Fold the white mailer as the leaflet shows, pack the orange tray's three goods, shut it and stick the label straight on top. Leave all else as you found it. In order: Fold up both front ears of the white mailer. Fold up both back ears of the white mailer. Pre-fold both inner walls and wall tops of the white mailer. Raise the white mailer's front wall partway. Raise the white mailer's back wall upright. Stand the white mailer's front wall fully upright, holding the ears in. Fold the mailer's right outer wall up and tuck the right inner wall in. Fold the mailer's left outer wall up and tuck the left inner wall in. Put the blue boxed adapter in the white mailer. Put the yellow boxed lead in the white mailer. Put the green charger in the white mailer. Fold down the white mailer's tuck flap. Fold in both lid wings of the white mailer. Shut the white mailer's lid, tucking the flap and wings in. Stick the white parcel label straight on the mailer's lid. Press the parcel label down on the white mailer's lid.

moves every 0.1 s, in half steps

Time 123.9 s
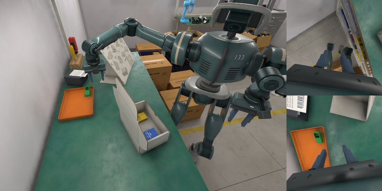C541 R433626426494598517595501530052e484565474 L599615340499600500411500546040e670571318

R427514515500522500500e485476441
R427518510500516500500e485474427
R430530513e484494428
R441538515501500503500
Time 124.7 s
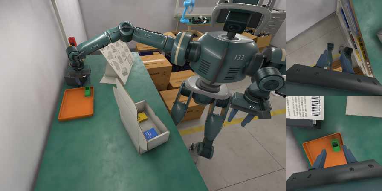C541 R412637430497598517598500519052e479565454 L599615340499600500411500546040e670571318

R500500500
hold
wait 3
R501514498500500500496
R503528495
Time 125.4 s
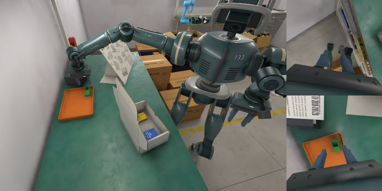C541 R412638430497598517598500520048e479565454 L599615340499600500411500546040e670571318

R505542493500500500496
R505548496
R502550501499500502497
R498548506
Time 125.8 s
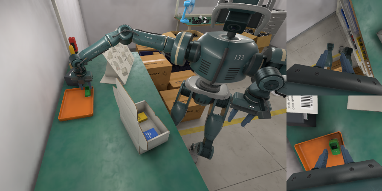C541 R413649429496598517598500520041e478569452 L599615340499600500411500546040e670571318

R498540506
R498530506
R498518503500500500500
R499512502
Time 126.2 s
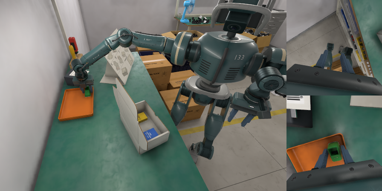C541 R412656430497598517598500519041e477572451 L599615340499600500411500546040e670571318

R500506500
hold
hold
R500500500500500500496
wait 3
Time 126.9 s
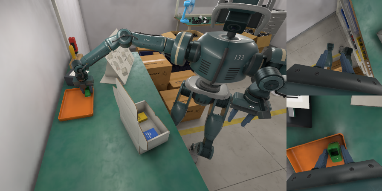C541 R412657430496598517598500520041e477572451 L599615340499600500411500546040e670571318

hold
R500500500500500500496
hold
R500500500500500500496
hold
R500500500500500500505
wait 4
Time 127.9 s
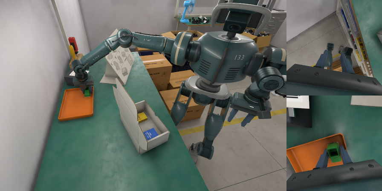C541 R412657430496598517598500520036e477572451 L599615340499600500411500546040e670571318

R504478501
R512452501
R518428498
R527416497499500497500
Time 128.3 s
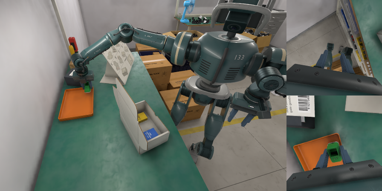C541 R415644430496599517598501519036e478567456 L599615340499600500411500546040e670571318

R542426492499492497500e516482562
R556442485501486498500e518496569
R564456481500480500500e518494559
R571468479500472500500e521476544
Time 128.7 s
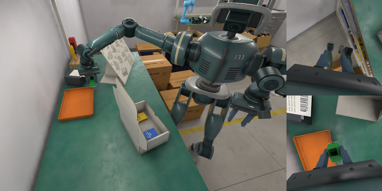C541 R428632428494598516595501531036e482564470 L599615340500600500411500546040e670571318

R578476476500466500500e524466536
R586480474500458500500
R596482474499448497500
R599482473499442497500
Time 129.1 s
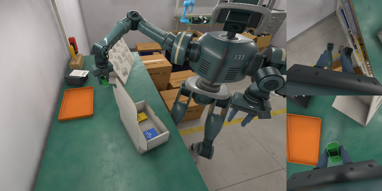C541 R447628423489598514578500562036e488556478 L599615340500600500411500546040e670571318

R599482473498440499500
R594484473498440499500
R590484472498440499500
R587484465500438500500
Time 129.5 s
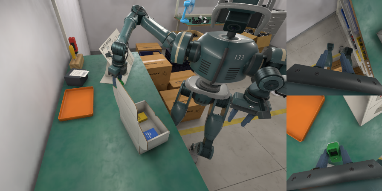C541 R468625417484598507543500591036e494549483 L599615340500600500411500546040e670571318

R584486456500438500500
R576492443498440499500
R568494433498440499500e472518463
R557496425500444500500e469504442
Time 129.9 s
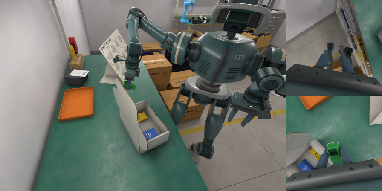C541 R484623404482598500497500600036e491552479 L599615340500600500411500546040e670571318

R547500418500448500500e474486429
R541502412498450499500e483472415
R540502406498454499500e490464406
R540504404498462499500
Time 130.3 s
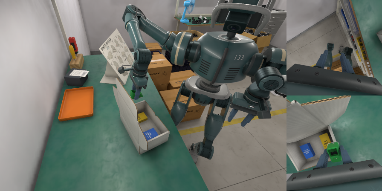C541 R494624385483598494461499592036e487546460 L599615340500600500411500546040e670571318

R539510401498472499500
R535518407497484501500
R527526419e508492404
R517528437e502508426
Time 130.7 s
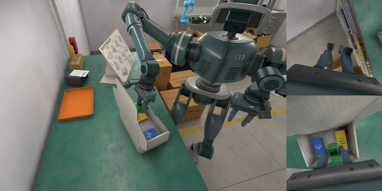C541 R502628366484598492451499587036e489540437 L599615340499600500411500546040e670571318

R510524454e498516450
R505514472e498516472
R502504490
R501500498
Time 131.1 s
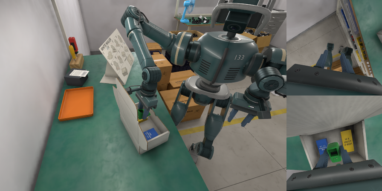C541 R503631361484598491451500587036e489543430 L599615340499600500411500546040e670571318

hold
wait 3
R498522499
R498546499
R497570498
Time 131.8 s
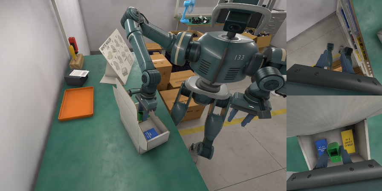C541 R503636361485598492452500587036e488544428 L599615340499600500411500546040e670571318

R497584498500498500500
R498582499
R500566500
R500544500
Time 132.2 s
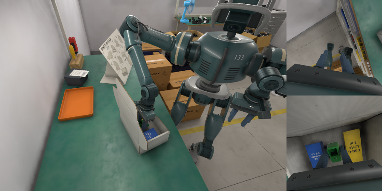C541 R503653361485599492451500587036e488551419 L599615340499600500411500546040e670571318

R500524500
R500510500
R500502500500500500510
R500500500500500500509
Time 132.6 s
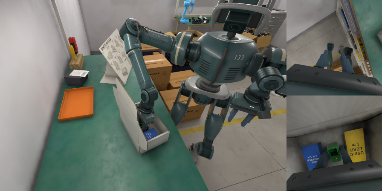C541 R503657361485598491451500587041e488552418 L599615340499600500411500546040e670571318

hold
hold
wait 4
R500482500
R500460500
